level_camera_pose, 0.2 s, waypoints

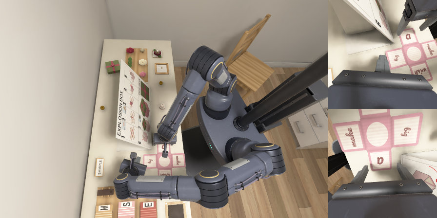R 75 882 223, 0 100 0, -100 0 -4, 84. L -53 859 132, 15 82 56, 96 0 -27, 0. Base. Camera 923, 8 89 44, 100 -9 0
R519720306500600500400500496084 L487715283515582556596500473000 B500500500

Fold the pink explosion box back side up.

R519721306
